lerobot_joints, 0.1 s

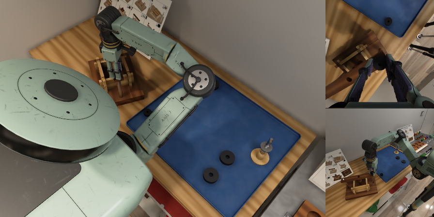R joints 13 118 -71 110 -58 96 163, 487 313 197, 1 0 -100, -87 -50 -1, 32. Torso joints 610. Base. Camera 54 -348 1046, 42 39 -82, 70 -71 2
{"j1.pos": 13.4, "j2.pos": 117.8, "j3.pos": -71.3, "j4.pos": 110.3, "j5.pos": -57.7, "j6.pos": 96.1, "j7.pos": 163.5, "grip.pos": 26, "t1.pos": 610.1, "forward.pos": 0.0, "left.pos": 0.0, "turn_left.pos": 0.0}

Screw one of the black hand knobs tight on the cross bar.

{"j1.pos": 13.5, "j2.pos": 118.1, "j3.pos": -71.3, "j4.pos": 110.3, "j5.pos": -57.4, "j6.pos": 95.9, "j7.pos": 164.5, "grip.pos": 22, "t1.pos": 610.1, "forward.pos": -0.2, "left.pos": 0.0, "turn_left.pos": 0.0}
